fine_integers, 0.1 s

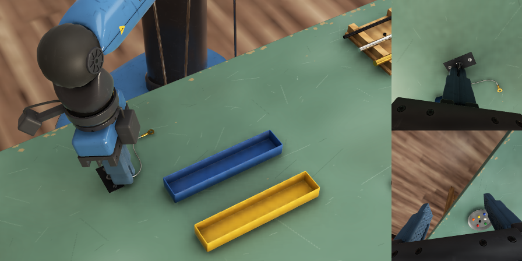R 646 -136 158, 0 0 -100, 0 100 0, 94. L 606 161 15, -3 17 -99, -99 -16 0, 3. Camera 1109 429 733, -63 -20 -75, -27 96 -2
64555,-13551,15825,-8,-31412,1,9400,60560,16133,1476,-23017,19665,2010,320

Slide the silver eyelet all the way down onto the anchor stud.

64571,-13560,15824,-8,-31414,1,9400,60578,16131,1438,-23020,19652,2008,1724
